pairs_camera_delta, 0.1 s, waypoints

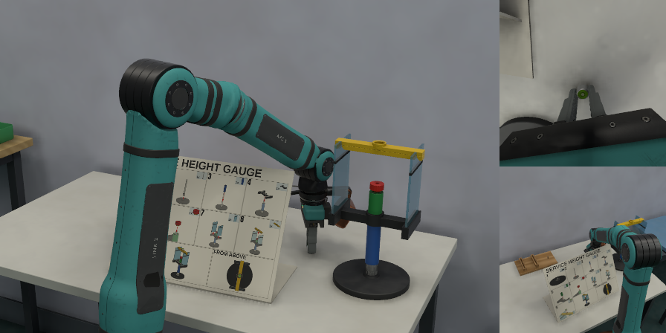R 157 201 1882, 0 94 33, -3 -33 94, 21. Camera 840, 0 -94 -34

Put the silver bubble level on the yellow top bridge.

position x=+0 y=-19 z=-7 rotation rx=+0.1 ry=-0.6 rz=+0.1 grip=-21
